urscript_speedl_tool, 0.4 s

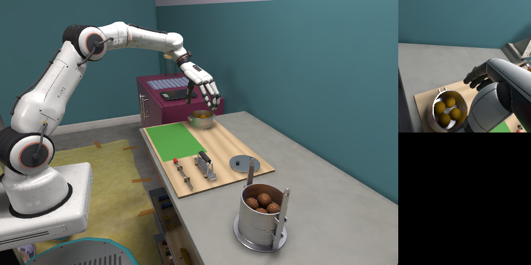R 14 389 1079, 1 100 0, 88 -1 -48, 122, tips 21 -5 177, 30 138 178, 5 138 178, -18 138 173, -38 136 151. Base. Camera 508, 0 45 89, 100 0 0

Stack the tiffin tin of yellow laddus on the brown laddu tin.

speedl(in_tool([0.012, -0.010, 0.039, 0.00, 0.01, 0.02]), a=5)
rq_move(28)
set_thumb([0.000, 0.000, 0.000])
set_index([0.000, 0.000, 0.000])
set_middle([0.000, 0.000, 0.000])
set_ring([0.000, 0.000, 0.000])
set_little([0.000, 0.000, 0.000])
set_base([0.000, 0.000, 0.000])
